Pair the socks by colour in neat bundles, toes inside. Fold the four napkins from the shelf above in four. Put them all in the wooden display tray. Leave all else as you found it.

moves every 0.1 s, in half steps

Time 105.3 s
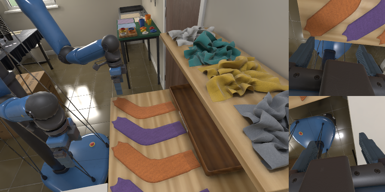C541 R425627324500600500507500400094e356593357 L457623411500600500507500400094e389587445

hold
R514482502501500492500
R538454503501500480500
R552436504502500474500
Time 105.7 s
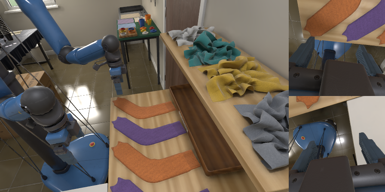C541 R430620324510599500507500400094e357593356 L457623411500600500507500400094e389587445

R556430504502500472500
R556430504502500472500
R556430504502500472500
R554428504502500474500
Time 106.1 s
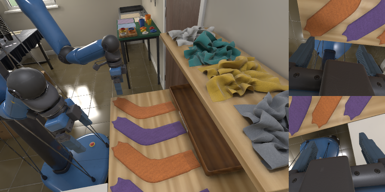C541 R443605325531595502507500400094e364594353 L457623411500600500507500400094e389587445

R552428504502500474500
R554428504504500472500
R554428504504500472500
R554428504502500472500
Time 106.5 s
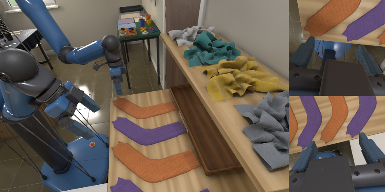C541 R453590326547588503507500400094e373594349 L457623411500600500507500400094e389587445

R554428504502498472500
R554428504502498472500
R552428504502500472500
R552426505502500472500
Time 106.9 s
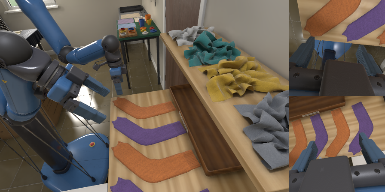C541 R465574327565576505507500400094e382592345 L457623411500600500507500400094e389587445

R552426505502500472500
R552426504502500472500
R552426504502500472500
R538446502501500480500
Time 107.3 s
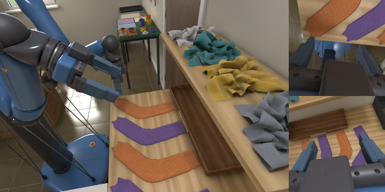C541 R478556328580559506507500400094e391590341 L457623411500600500507500400094e389587445

R516478500
R502496500500500498500
hold
hold
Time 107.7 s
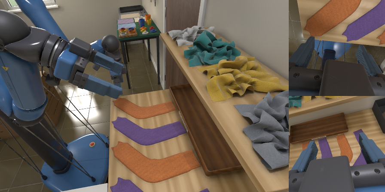C541 R479555328581558506507500400094e393589341 L457623411500600500507500400094e389587445

hold
R493516521499502504497 L502500531503490496497
R487532545501504508500 L503502563505480493494
R486534555501504508494 L503504575507476493500
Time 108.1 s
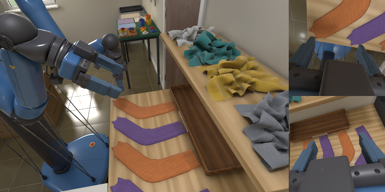C541 R477560334579561505505501400094e390590344 L457623420503600503517502401088e386589447

R484534554501502508491 L501504575507476493493
R484536552501502510500 L504502573507476491500
R487536551501504510497 L504502571507476491497
R487536549499504510500 L504504571507476493500
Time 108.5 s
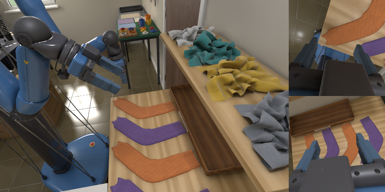C541 R474567346575566503503501400082e383592350 L458624436508599509535505407082e381591452

R485536548499502510497 L504504571507476493497
R485536550501502508500 L502504573507478491500
R486536553501504508497 L502502573507478491497
R486534553501504510500 L502502573507476493500
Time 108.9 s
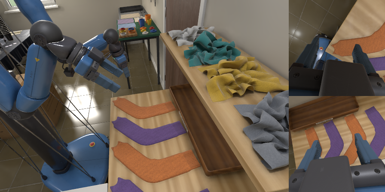C541 R471576357570571500500501400076e377593353 L459625452512598515552507415076e377592456

R485534550501502510496 L504502573507476491497
R487536551501502510500 L504502571507476491500
R487536551501502510497 L502504571507476493497
R485536550501502508500 L502504571507476493500
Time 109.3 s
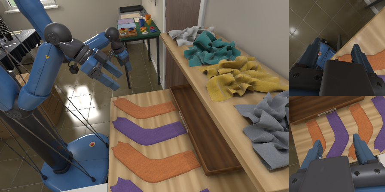C541 R468583367565576499498501400069e374594354 L459625467514597522565507425070e375592459

R485536550501504508497 L504502571507476491496
R485534550501504510500 L502502573507478491500
R485534550501502510497 L502502573509478493500
R487534551501502510500 L502502571507476493500
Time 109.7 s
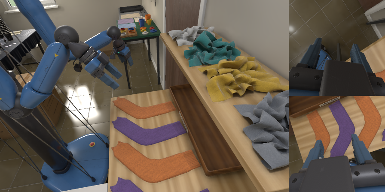C541 R465591378560580498495501400063e373594355 L460626483515594530578507438066e374592461

R487536551501504510497 L502502571507476491494
R486536553501504508500 L502502571507476491500
R485534550501502508497 L502500573507476491497
R485534550501502510500 L502500573507478493500
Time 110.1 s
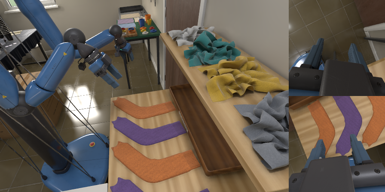C541 R462600391553585496492500400057e374594357 L461627501515591538590503456057e376592463

R485536550501502510497 L500502571507478493497
R487536551501502510500 L500502571507476491500
R487532547501504508500 L502502567507478493500
R492518529501502504500 L502500541505486497500
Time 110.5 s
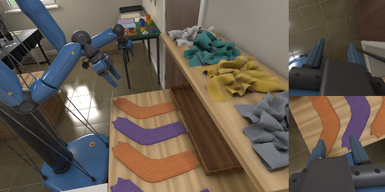C541 R459607402547588495490500401054e376593360 L461627516512589545596501472054e379591466

R497504510502500502500 L498500512502496498500
hold
hold
hold
